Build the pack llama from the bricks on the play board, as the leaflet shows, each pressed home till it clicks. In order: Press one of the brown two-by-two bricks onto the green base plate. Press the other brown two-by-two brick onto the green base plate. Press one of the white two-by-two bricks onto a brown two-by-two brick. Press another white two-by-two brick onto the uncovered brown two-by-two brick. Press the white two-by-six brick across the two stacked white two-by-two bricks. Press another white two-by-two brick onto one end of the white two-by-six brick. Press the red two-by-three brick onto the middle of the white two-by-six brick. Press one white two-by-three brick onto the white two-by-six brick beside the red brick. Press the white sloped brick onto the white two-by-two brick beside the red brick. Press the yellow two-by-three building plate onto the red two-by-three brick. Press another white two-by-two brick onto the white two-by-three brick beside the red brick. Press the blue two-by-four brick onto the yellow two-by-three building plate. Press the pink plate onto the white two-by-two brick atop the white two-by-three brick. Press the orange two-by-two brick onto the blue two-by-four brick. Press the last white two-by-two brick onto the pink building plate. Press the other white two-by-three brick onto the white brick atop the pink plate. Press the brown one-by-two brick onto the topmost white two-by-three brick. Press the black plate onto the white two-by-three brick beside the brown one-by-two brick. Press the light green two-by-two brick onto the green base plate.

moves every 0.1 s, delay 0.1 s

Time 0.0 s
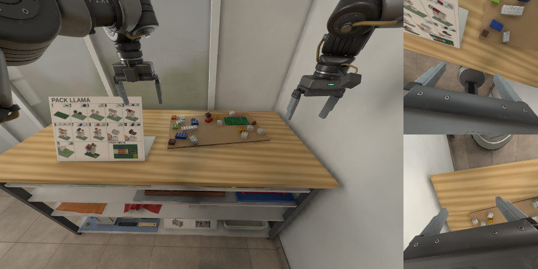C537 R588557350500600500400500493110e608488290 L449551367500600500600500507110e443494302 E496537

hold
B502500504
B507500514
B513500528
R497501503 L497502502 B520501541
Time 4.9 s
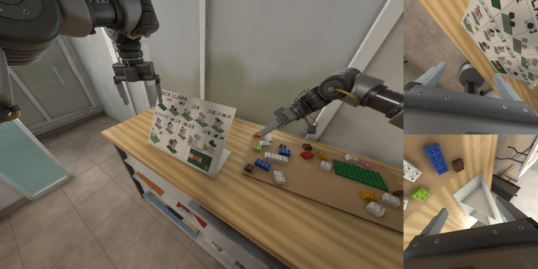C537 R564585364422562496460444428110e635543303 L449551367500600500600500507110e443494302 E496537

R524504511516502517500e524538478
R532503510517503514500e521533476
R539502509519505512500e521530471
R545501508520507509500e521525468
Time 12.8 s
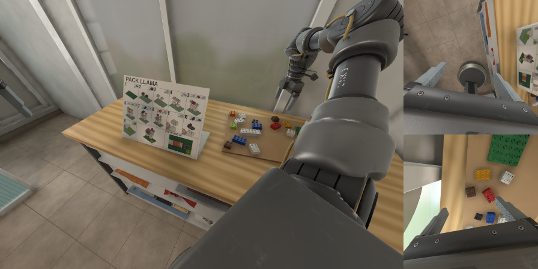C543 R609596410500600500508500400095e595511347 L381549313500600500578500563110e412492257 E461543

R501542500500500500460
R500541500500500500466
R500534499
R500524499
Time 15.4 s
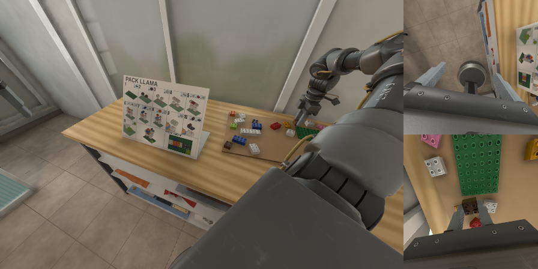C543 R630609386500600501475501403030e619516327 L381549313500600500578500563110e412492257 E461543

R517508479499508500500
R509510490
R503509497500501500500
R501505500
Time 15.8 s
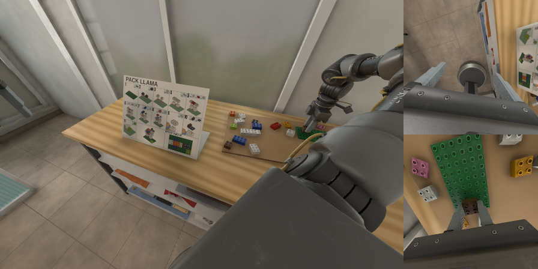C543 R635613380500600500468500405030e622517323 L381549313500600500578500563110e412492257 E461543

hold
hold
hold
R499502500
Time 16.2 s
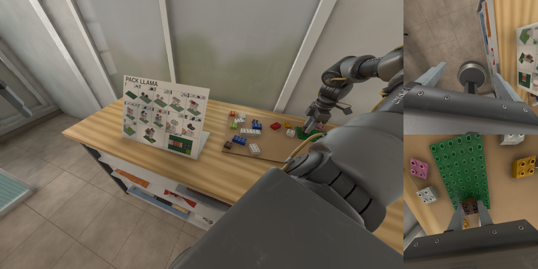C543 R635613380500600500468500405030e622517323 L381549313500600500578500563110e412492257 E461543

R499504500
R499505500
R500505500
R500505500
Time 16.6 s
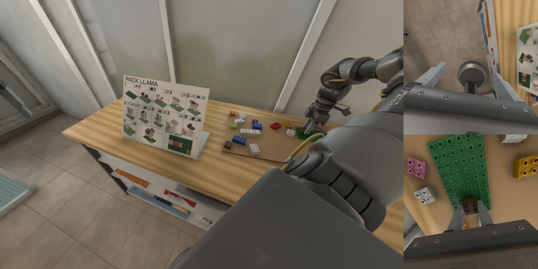C543 R634615381500600500468500405031e622518324 L381549313500600500578500563110e412492257 E461543

R500506500
R500509500
R500511500
hold
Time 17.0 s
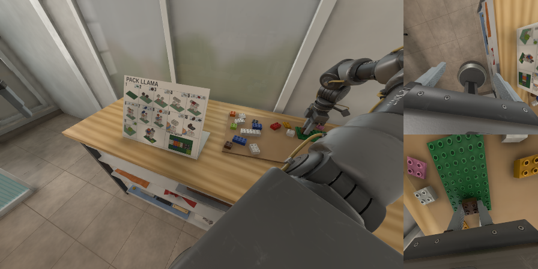C542 R635615381501600501468501405031e623519325 L381550313500600501578500563110e412492258 E461543

R500512500
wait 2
R500505500
R500500500
R500499500
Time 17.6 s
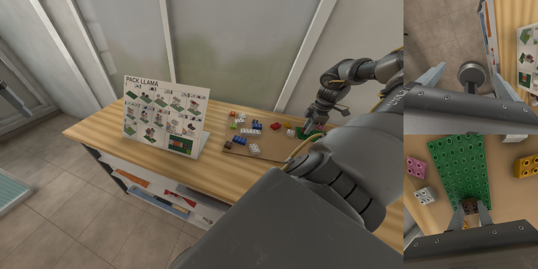C543 R634615381500600500468500405030e622518324 L381549313500600500578500563110e412492257 E461543

R500499500500501500500
R500500499
R500502500
R500503500
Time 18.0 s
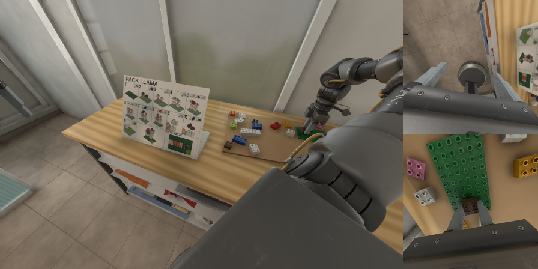C543 R635615381500600500467500406030e622518324 L381549313500600500578500563110e412492257 E461543

R500504500
R500507500
R500510500
hold
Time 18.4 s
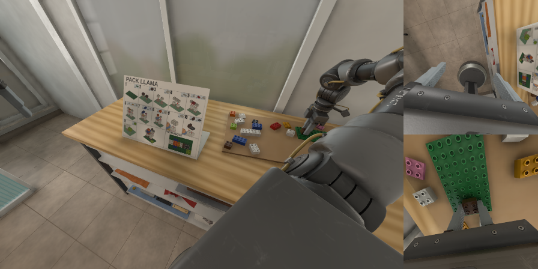C543 R635616381500600500467500406031e623519325 L381549313500600500578500563110e412492257 E461543

hold
R499509500
R499510500
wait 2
R500505500
R499501500500500500514
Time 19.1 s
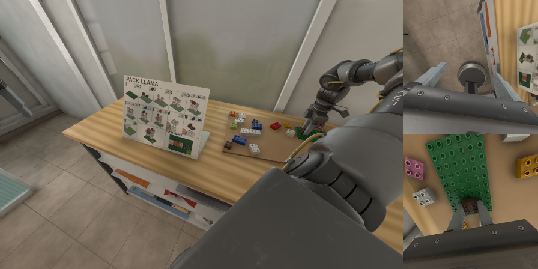C543 R635616381500600501467500406030e623519324 L381549313500600500578500563110e412492257 E461543

R499500500
hold
hold
R500498499
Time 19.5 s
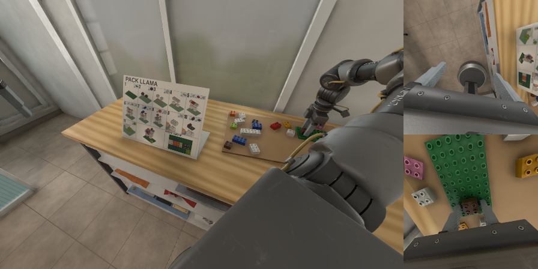C543 R634616381500600501467501406045e623519324 L381549313500600500578500563110e412492257 E461543

R500493500
R499486500
R494480498
R485477496
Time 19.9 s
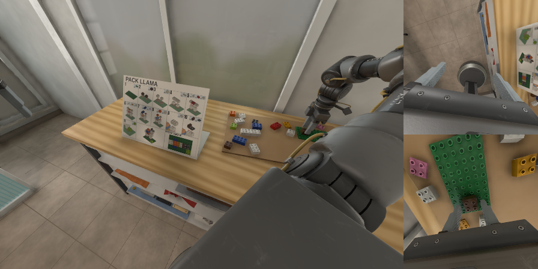C543 R633611380500600501467501406045e622516322 L381549313500600500578500563110e412492257 E461543

R470483493499501500500
R457492491499502500500
R449499489500503500500
R447501488500503500500
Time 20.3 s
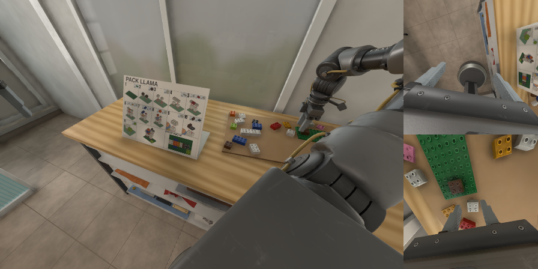C543 R617606377501600500465500406045e622511319 L381549313500600500578500563110e412492257 E461543

R446501488500503501500
R446500488500503501500
R445501488500503501500
R446501488e490504517
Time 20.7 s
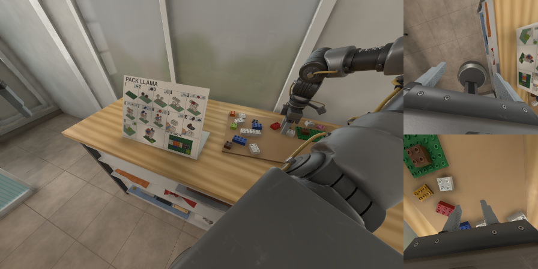C543 R593606372500600501460501408045e621513322 L381549313500600500578500563110e412492257 E461543

R446501489499502500500
R445501488499503500500
R445501488500503501500
R446501488500503501500
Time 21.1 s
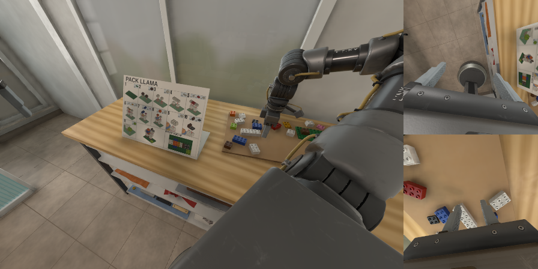C543 R569607367501600501457501410045e614515332 L381549313500600500578500563110e412492257 E461543

R446501489500503501500
R445501489500503501500
R446501489499503501500
R448501489499502501500
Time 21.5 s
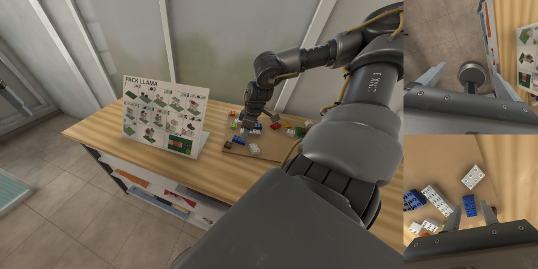C543 R546607362501600501453501412045e597509344 L381549313500600500578500563110e412492257 E461543

R459501490
R472500493500501501500
R487500497
hold
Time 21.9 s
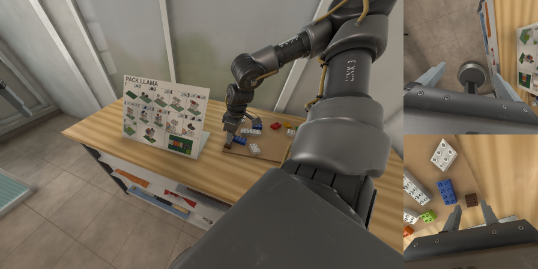C543 R533607359501600501451501413045e584504349 L381549313500600500578500563110e412492257 E461543

R500500501
hold
R500501500
R500507500
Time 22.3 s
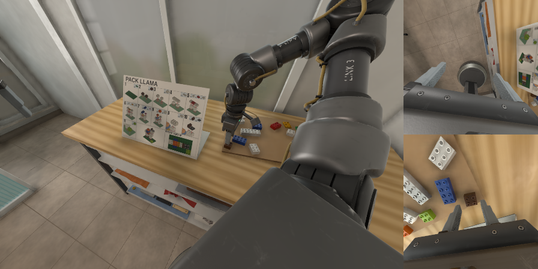C543 R533607359500600500451500413045e584504349 L381549313500600500578500563110e412492257 E461543

R500515500500501500500
R500520501
R500521501
R500516501
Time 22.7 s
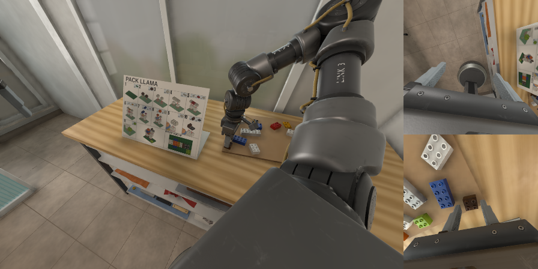C543 R533615359500600500451500413045e582509352 L381549313500600500578500563110e412492257 E461543

R499508500
hold
R500500499
R500500500500500500460
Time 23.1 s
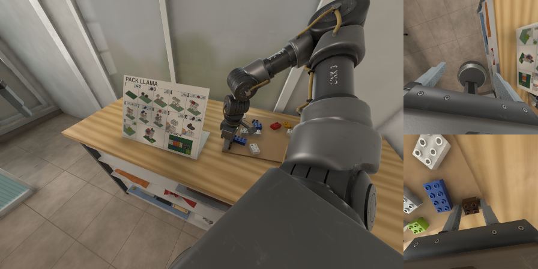C543 R533618359500600500451500413045e581510353 L381549313500600500578500563110e412492257 E461543

R500500500500500500460
R500500500500500500460
R500499500500500500464
hold
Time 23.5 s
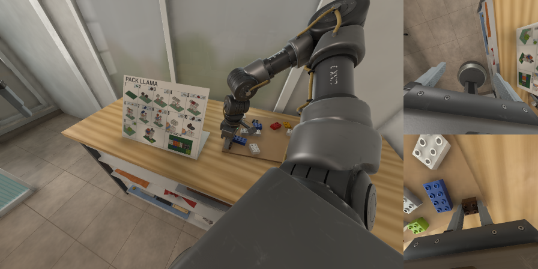C543 R533618359500600500451500413031e581510353 L381549313500600500578500563110e412492257 E461543

hold
hold
R500494500
R501487500
R507481500
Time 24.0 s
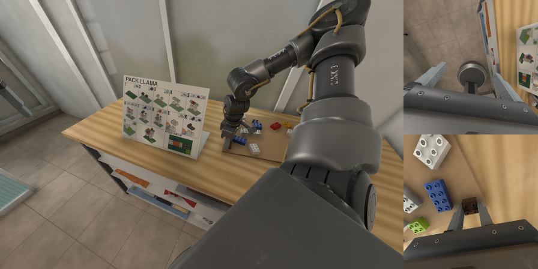C543 R533616359500600500451500413030e582508352 L381549313500600500578500563110e412492257 E461543

R516479501500499500500
R530484504
R543493507500498499500
R550498508500498499500
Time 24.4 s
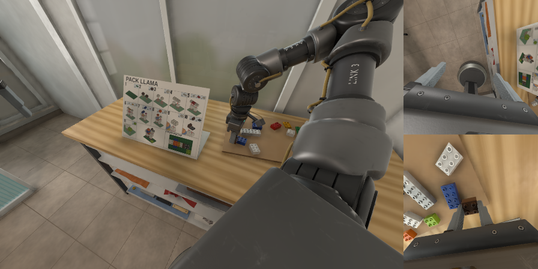C543 R543608361499600500452500412030e598510344 L381549313500600500578500563110e412492257 E461543

R552499507500498499500
R551500506500497499500e537512473
R551499507500497499500e527495469
R553498507500498499500e521490469
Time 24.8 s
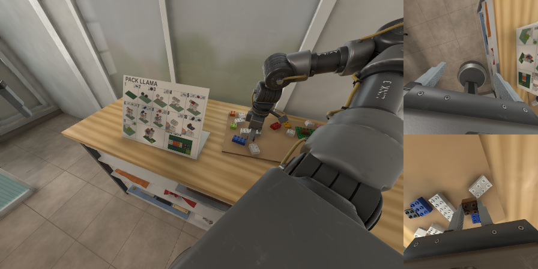C543 R564608364499600500456500410030e614515332 L381549313500600500578500563110e412492257 E461543

R553499507500498499500e518491471
R553499507500498499500
R552499507500498499500
R552498508501498499500
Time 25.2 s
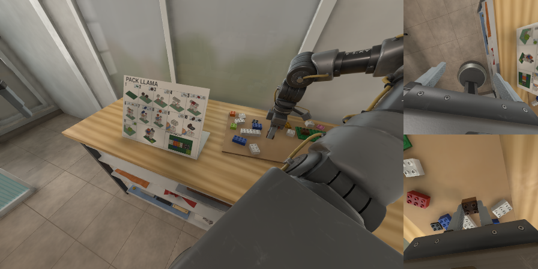C543 R587608367499600499458499409030e621512321 L381549313500600500578500563110e412492257 E461543

R552498508501498499500
R552499507501498499500
R552499507500497500500
R551499507
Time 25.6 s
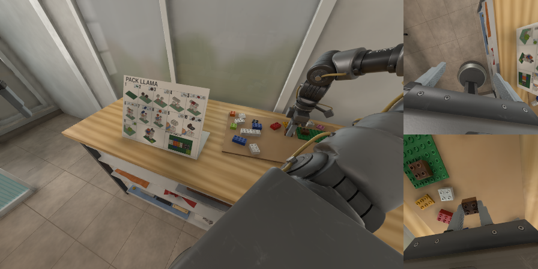C543 R610607370500600500462500408030e623510315 L381549313500600500578500563110e412492257 E461543

R551498508500498499500
R552498507500498499500
R551499507501497499500
R549501507
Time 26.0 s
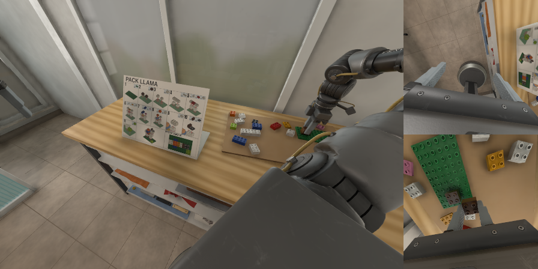C543 R632607373499600500465499406030e623511316 L381549313500600500578500563110e412492257 E461543

R544503507500498499500
R531508505
R517513503
R506513501
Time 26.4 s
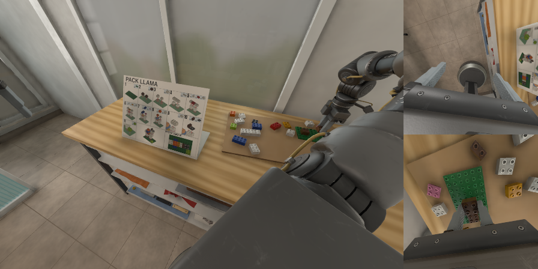C543 R649609375500600500467500406030e623516321 L381549313500600500578500563110e412492257 E461543

R502510500
R500505499
R499502499
R499500500
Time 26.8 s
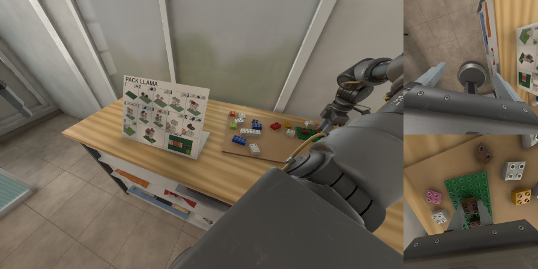C543 R650613375500600500467500406030e624518321 L381549313500600500578500563110e412492257 E461543

hold
hold
R499502500500499500500
R499504500
R499505500
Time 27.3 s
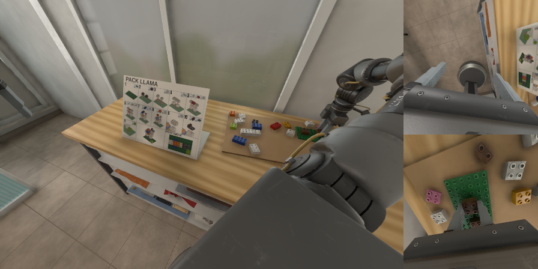C543 R649614376500600500468500405030e624519322 L381549313500600500578500563110e412492257 E461543

R500505500
R500505500
R500506500
R500508500
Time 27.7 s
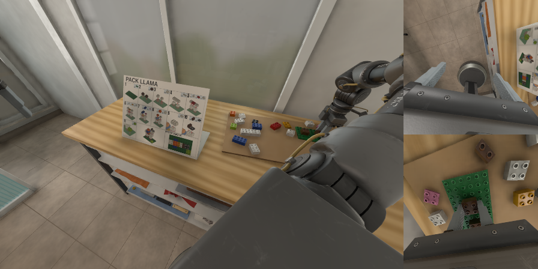C543 R650615376500600500468500405030e624520322 L381549313500600500578500563110e412492257 E461543

R500511500
hold
hold
hold
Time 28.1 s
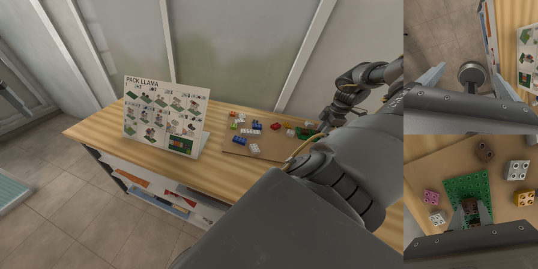C542 R650615376500600500468501405031e625520323 L381550313500600501578500563110e412492258 E461543

R500505500
R500500500
R500499499
hold
hold
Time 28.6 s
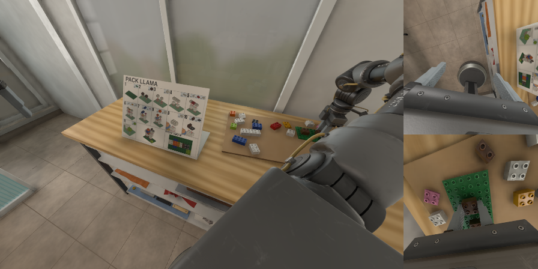C543 R649615375500600500468500405030e624519321 L381549313500600500578500563110e412492257 E461543

R499501500
R500503500
R500504500
R500506500
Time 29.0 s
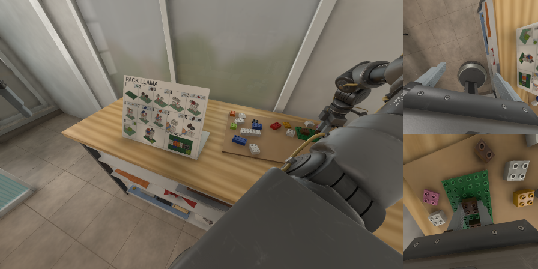C543 R649615375500600500468500405030e624519322 L381549313500600500578500563110e412492257 E461543

R500509500
R500509500
hold
hold
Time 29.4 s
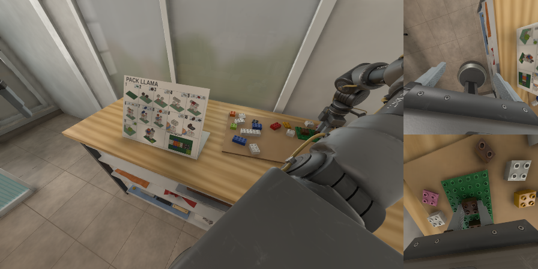C543 R650616376500600500468501405030e625520322 L381550313500600500578500563110e412492257 E461543

R500503500
R500501500500500501514
R500500500
hold
hold
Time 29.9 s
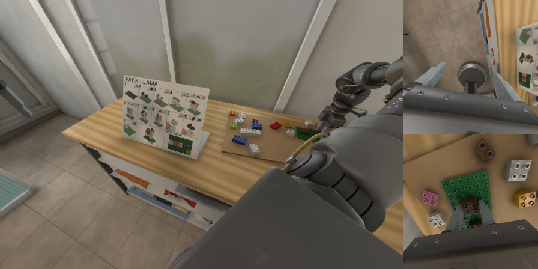C543 R649616376500600501468500405045e624520321 L381549313500600500578500563110e412492257 E461543

R500498500
R500493500
R498487500
R490482501500502499500
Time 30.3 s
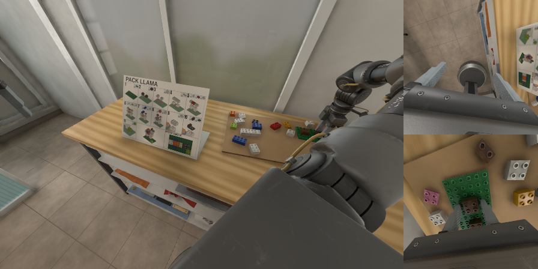C543 R649614376500600500468500405044e624518321 L381549313500600500578500563110e412492257 E461543

R478481502500504500500
R464487504500506500500
R452494506500508500500
R448497507500509500500
